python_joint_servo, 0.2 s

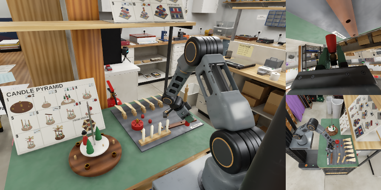R joints 12 42 108 -51 56 145, 432 -200 85, -30 -60 -74, 89 -45 1, 22. Torso joints 586. Base. Camera -103 389 622, 78 -42 -47, -47 -88 2
arm.servo_j([0.202, 0.734, 1.882, -0.892, 0.978, 2.526])
arm.gripper.move(0.022)
torso.move(0.586)
base.move(0.000, 0.000, 0.000)

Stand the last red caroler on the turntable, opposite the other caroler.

arm.servo_j([0.106, 0.605, 1.976, -0.847, 1.016, 2.505])
arm.gripper.move(0.016)
